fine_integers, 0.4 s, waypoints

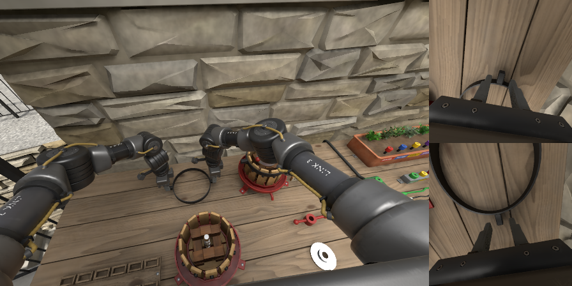R 574 -56 51, 0 0 -100, 100 8 0, 38. L 554 174 52, 0 0 -100, 100 9 0, 38. Base. Camera 130 -9 775, 68 -8 -73, -12 -99 0
57384,-5555,5109,-21263,-23097,5,3769,55435,17388,5227,-21197,-23171,7,3790,0,0,0

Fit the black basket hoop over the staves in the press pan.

57128,-5545,1501,-21426,-22955,-2,3769,55799,17324,1478,-21631,-22765,13,3790,-11,0,-1
